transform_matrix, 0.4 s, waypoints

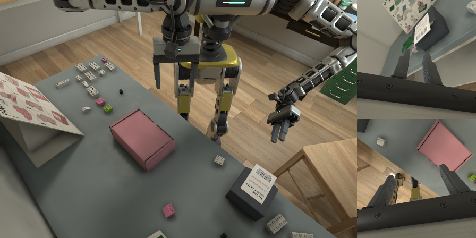R 369 -214 327, 14 0 -99, 0 -100 0, 85. L 446 160 112, 84 -50 -18, -35 -27 -90, 25. Base. Camera 786 -269 699, -61 10 -79, 11 99 5
right matrix: 0.990 0.000 0.143 0.369 0.000 -1.000 0.002 -0.214 0.143 -0.002 -0.990 0.327; gripper: 0.085
left matrix: -0.404 -0.351 0.845 0.446 -0.822 -0.265 -0.503 0.160 0.401 -0.898 -0.182 0.112; gripper: 0.025
base: 0.000 0.000 0.000

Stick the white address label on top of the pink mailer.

left matrix: -0.677 -0.229 0.699 0.503 -0.733 0.121 -0.670 0.132 0.069 -0.966 -0.250 0.095
